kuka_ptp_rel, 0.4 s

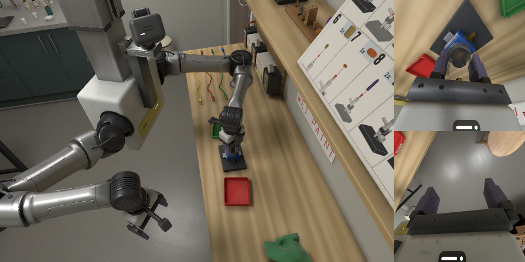R joints 39 116 -29 135 -67 76 41, 288 -430 240, 13 9 -99, -19 -98 -11, 94. L joints 86 20 -91 110 -94 89 -123, 432 8 89, 0 0 -100, 55 84 0, 44. Torso joints 369. Base. Camera 579 -699 978, -26 62 -74, 95 29 -9

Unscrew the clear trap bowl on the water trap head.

R: PTP_REL {A1 -0.05, A2 -0.05, A3 0.07, A4 0.00, A5 -0.01, A6 0.01, A7 0.06}
L: PTP_REL {A1 -0.43, A2 0.10, A3 0.55, A4 0.02, A5 -0.37, A6 0.42, A7 47.03}
L: GRIP(34.7)
